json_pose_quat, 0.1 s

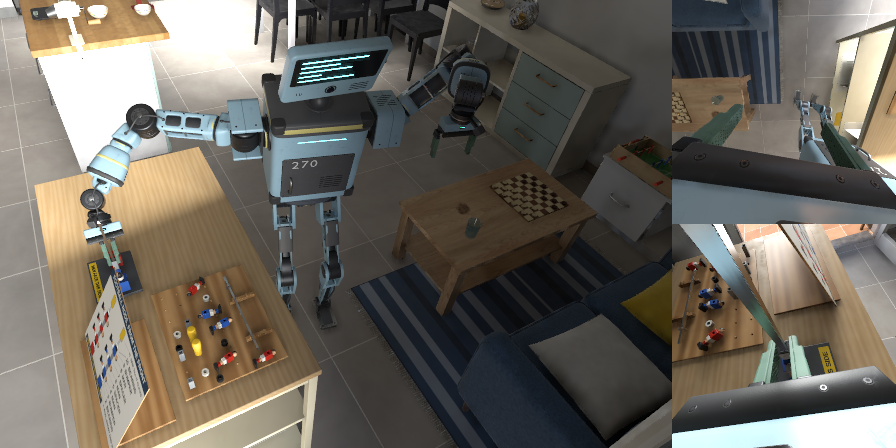R 282 -720 154, 71 18 -69, 25 -97 0, 15. L 334 366 513, 0 0 -100, 0 -100 0, 110. Base. Camera 1423 -359 1403, -67 23 -71, 25 97 8
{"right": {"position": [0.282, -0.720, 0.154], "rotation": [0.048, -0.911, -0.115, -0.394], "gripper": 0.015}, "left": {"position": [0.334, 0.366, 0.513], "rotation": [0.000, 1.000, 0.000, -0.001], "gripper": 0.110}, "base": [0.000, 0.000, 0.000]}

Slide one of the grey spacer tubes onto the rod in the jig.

{"right": {"position": [0.282, -0.720, 0.152], "rotation": [0.048, -0.911, -0.114, -0.393], "gripper": 0.027}, "left": {"position": [0.334, 0.367, 0.513]}}
